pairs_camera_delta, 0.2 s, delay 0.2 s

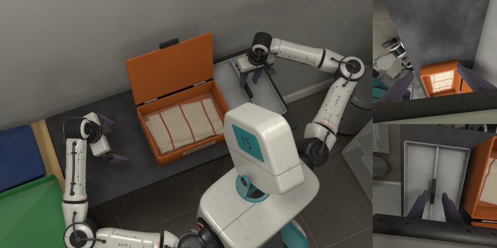R 239 -162 1796, -5 42 90, -93 30 -20, 42. L -234 58 1550, 29 17 94, -39 -88 28, 128. Base. Camera 1636, 4 -42 -91

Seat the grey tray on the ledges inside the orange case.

R: position x=+3 y=-1 z=+10 rotation rx=+0.4 ry=-0.2 rz=-2.7 grip=+3 | L: position x=-5 y=+0 z=-2 rotation rx=+0.0 ry=+0.1 rz=-0.1 | base forward=+0 left=+0 turn_left=+0.0
